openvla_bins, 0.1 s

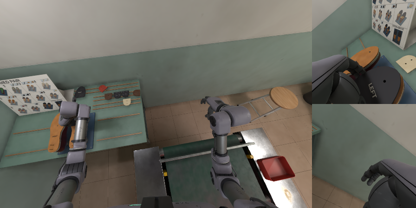R 299 30 635, 0 39 92, -4 -92 39, 71, tips 15 4 125, 24 89 125, 5 89 125, -11 40 66, -27 38 59. L -565 110 726, 1 39 92, 97 -22 9, 89, tips 15 6 125, 25 -98 126, 5 -98 125, -12 -43 56, -28 -40 51. Base. Camera 1652, 0 -39 -92

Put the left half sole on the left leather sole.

128 128 128 128 128 128 187 128 128 128 128 128 128 128 128 128 128 128 128 128 128 128 128 129 130 128 128 128 197 128 128 128 128 128 128 128 128 128 128 128 128 128 128 128 128 128 128
